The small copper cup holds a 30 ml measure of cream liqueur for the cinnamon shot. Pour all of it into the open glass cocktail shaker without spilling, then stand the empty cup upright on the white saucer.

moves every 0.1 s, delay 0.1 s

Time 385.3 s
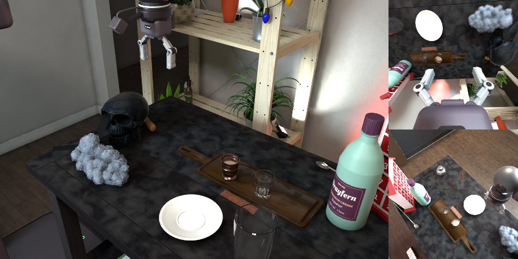C531 R479570433501600499426501567070e457521447

hold
R501500500500503499500
R502500500501507498500
R504500500503514497500
R506499501504522495500
R508499501506528494500
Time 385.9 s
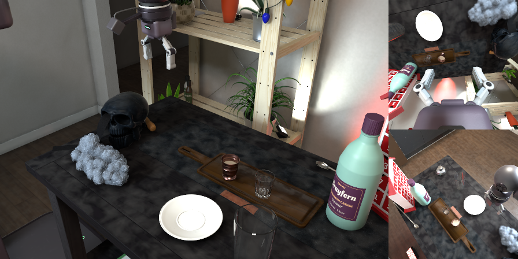C531 R480569433506600502441501581070e456521445

R508498501508531493500
R509497500509533494500
R509497500510534494500
R510496501511533495500
R509496501511533495500
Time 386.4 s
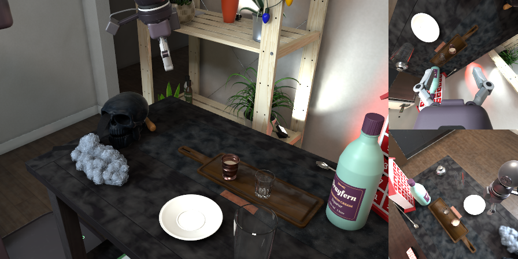C531 R485568433522597511498489599070e454521442

R509495500512533496500
R509494501514532496500
R509494501515532496500
R509493501516532497500
R509493500517531497500
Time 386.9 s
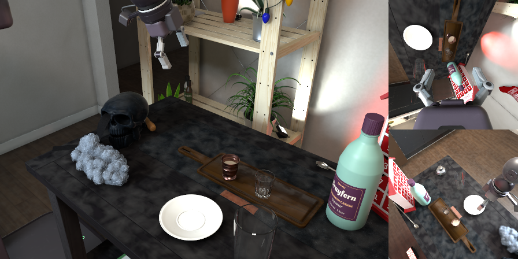C531 R489565433537591517548465581070e451521440

R509492500517531498500
R509492500518530498500
R509491501519529498500
R509491501520529499500
R509490501521529500500
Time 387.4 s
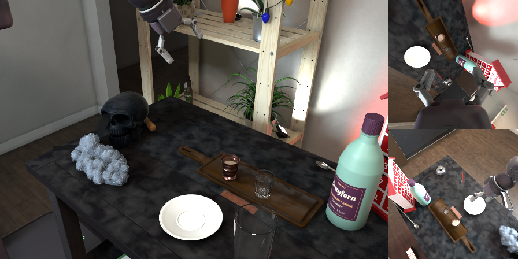C531 R494561433552582522578444527070e449521438

R509489500522528500500
R509489500523527499500
R509489500524526499500
R509489501524525500500
R509489501525525500500
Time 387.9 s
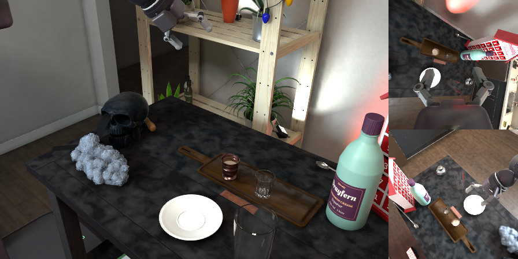C531 R499555433565571526575446461070e448521436

R508489500526524501500
R508488500527523501500
R509488500527522500500
R508489500524519500500
R506491501521516501500
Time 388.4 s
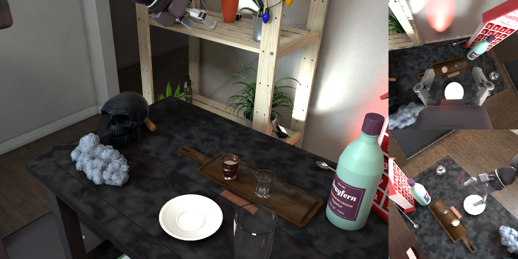C531 R504549433577558527547479414070e447521436

R505493501516512501500
R503495501511508501500
R502497500506504500500
R501498500
hold
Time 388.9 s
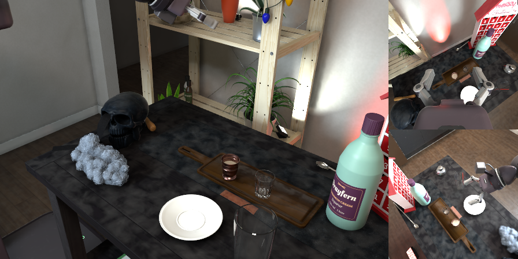C531 R506547434581553527532500405070e447521436

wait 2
R500502500
R500505500
R500508500e500508500
R500511500e500511500
R500515500e500515500
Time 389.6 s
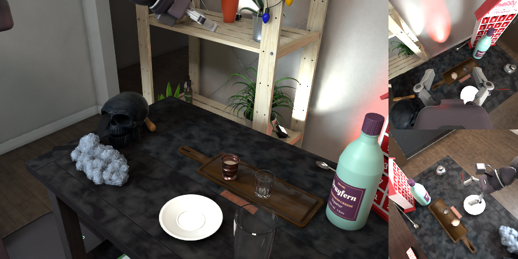C531 R506549434581553527532500405070e447524436

R500518500e500518500
R500521500e501520500
R500524501e501521500
R501527501e502522501
R501528500e502522500
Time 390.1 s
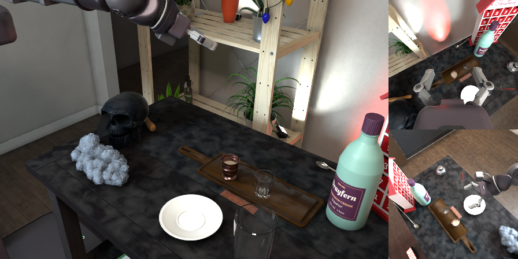C531 R506559434580553527532500405070e447533436

R500526500e501522500
R500525500e500522500
R500526500e500522500
R500525500e500522500
R500525500e500522500
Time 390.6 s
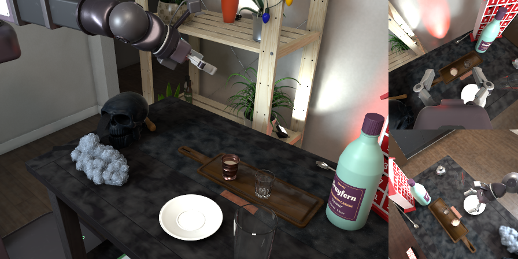C531 R506572434580554527532500405070e447545436

R500526500e500522500
R500526500e501522500
R500526501e501522500
R500526501e500522500
R500524500e500522500
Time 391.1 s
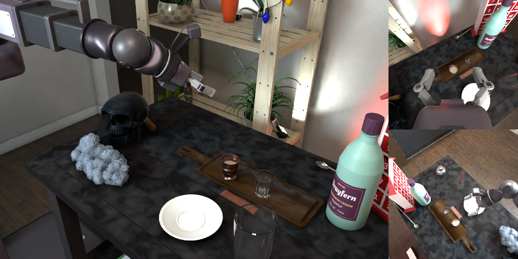C531 R506585434579555527532500405070e447558436

R500525500e500522500
R500526500e501522500
R500526500e501522500
R500526500e501522500
R500525500e500522500
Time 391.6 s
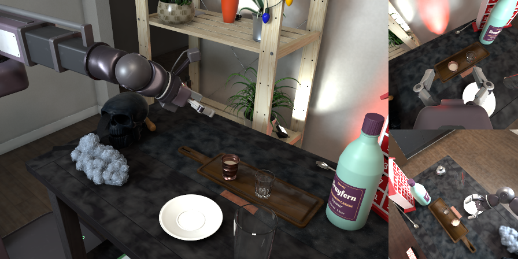C531 R506597434579555527532500405070e447570436

R500525500e500522500
R500525500e501522500
R500525500e501522500
R501525500e501522500
R501525500e501522500
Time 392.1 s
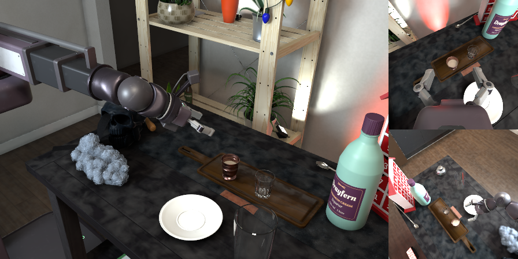C531 R506609434580554527532500405070e447583436

R500526501e501522500
R500526501e500522500
R500525500e500522500
R500526500e500522500
R500525500e500522500
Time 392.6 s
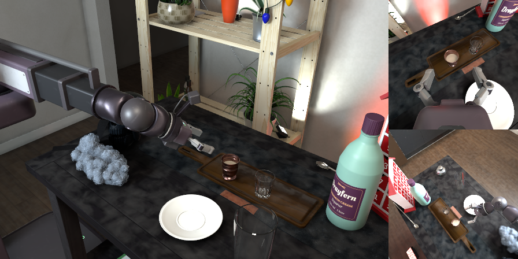C531 R506623434580554527532500405070e447598436

R500525500e500522500
R500525500e500522500
R500525500e500522500
R500526500e500522500
R500525500e500522500
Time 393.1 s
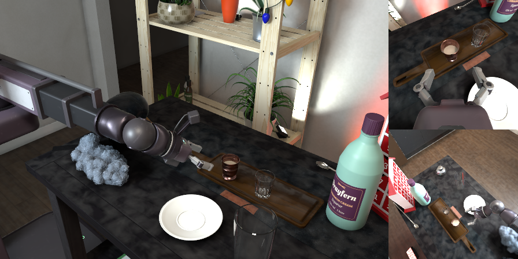C531 R506636434580554527532500405070e447610436

R500522500e499522500
R500518500e498521500
R500514500e499516500
R500510501e500510500
R500506501e500505500
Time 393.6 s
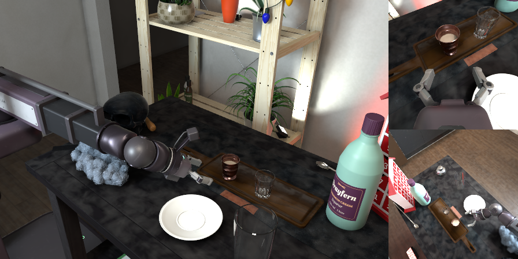C531 R506646434581553527532500405070e447620436

hold
hold
hold
hold
R505501502
R511501504500499501500
